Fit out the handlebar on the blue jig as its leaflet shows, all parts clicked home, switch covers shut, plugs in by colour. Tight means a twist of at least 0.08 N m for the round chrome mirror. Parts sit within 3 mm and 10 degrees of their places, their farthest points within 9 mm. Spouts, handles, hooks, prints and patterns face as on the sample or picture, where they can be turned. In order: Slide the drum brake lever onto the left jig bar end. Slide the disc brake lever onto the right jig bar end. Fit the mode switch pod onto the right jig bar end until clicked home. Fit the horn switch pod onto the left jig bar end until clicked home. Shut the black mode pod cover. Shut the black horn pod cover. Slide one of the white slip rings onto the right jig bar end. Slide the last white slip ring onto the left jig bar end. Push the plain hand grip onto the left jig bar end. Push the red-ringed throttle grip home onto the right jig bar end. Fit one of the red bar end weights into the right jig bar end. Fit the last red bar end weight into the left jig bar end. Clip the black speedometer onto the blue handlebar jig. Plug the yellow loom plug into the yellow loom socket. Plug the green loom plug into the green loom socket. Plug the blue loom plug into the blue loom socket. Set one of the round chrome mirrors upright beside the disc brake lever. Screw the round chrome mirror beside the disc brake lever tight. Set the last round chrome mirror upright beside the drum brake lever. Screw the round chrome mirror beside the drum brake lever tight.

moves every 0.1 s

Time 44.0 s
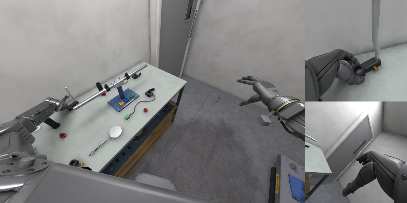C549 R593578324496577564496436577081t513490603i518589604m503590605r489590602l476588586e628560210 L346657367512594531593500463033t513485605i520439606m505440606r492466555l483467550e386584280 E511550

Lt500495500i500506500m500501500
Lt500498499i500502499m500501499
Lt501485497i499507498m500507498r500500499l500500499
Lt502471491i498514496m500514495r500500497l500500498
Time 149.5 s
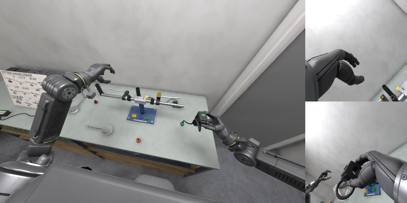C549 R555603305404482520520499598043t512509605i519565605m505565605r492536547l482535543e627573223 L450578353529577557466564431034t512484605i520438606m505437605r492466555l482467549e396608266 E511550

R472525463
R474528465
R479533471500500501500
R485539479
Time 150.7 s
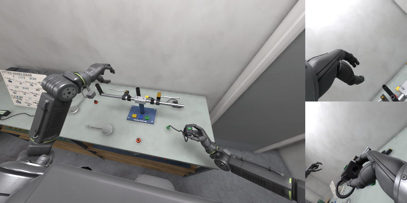C549 R550632308404481520520499598043t512509605i519565605m505565605r492536547l482535543e619592234 L450578354529577557466564431034t512484605i520438606m505437605r492466555l482467549e396608267 E511550

R517510548
R517510548
R516510548
R516510548
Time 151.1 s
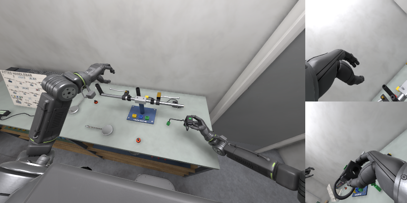C549 R556635324404481519520499598043t512509605i519565605m505565605r492536547l482535543e615596244 L450578353528577557466564431034t512484605i520438606m505437605r492466555l482467549e396608267 E511550

R517510548
R516510547
R514509547
R511508545
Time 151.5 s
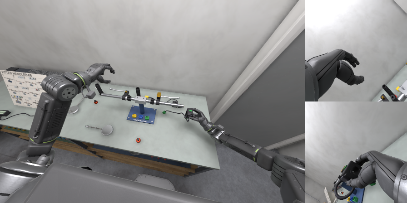C549 R561639340404481519520499598043t512509605i519565605m505565605r492536547l482535543e607599256 L450578353528577557466564431034t512484605i520438606m505437605r492466555l482467549e396608266 E511550

R503505540
R496502533
R494500521
hold
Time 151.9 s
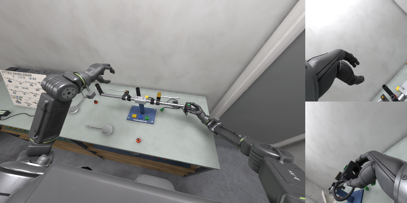C549 R562641352404482520520499598043t512509605i519565605m505565605r492536547l482535543e597602266 L450578353529577557466564431034t512484605i520438606m505437605r492466555l482467549e396608266 E511550

hold
R500499499
hold
hold
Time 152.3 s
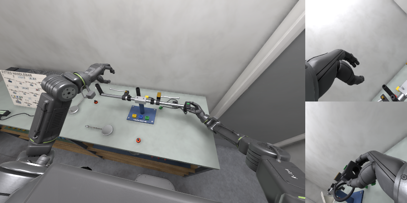C549 R562641353404482520521499598043t512509605i519565605m505565605r492536547l482535543e597602267 L450578353529577557466564431034t512484605i520438606m505437605r492466555l482467549e396608266 E511550

R499500499501499500500
R497500498501498499500
R495500498502497499500
R493500499
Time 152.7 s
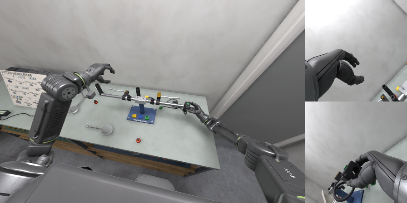C549 R561641353403482518519498598043t512509605i519565605m505565605r492536547l482535543e596602267 L450578353529577557466564431034t512484605i520438606m505437605r492466555l482467549e396608266 E511550

R493499500
R493499500
R493499500
R492499500
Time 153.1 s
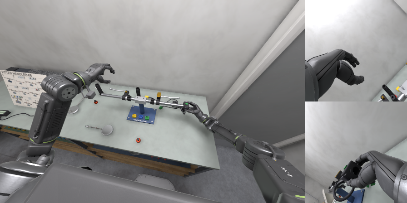C549 R559641354403482517518497598043t512509605i519565605m505565605r492536547l482535543e594603268 L450578353529577557466564431034t512484605i520438606m505437605r492466555l482467549e396608266 E511550

R492499500
R493499500
hold
hold
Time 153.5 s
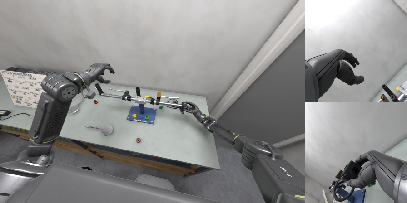C549 R556641354403482517518498598043t512509605i519565605m505565605r492536547l482535543e594603268 L450578353529577557466564431034t512484605i520438606m505437605r492466555l482467549e396608266 E511550

hold
hold
R496498499499500496500
R492497500498500491500e513487500
R491496500497500484500
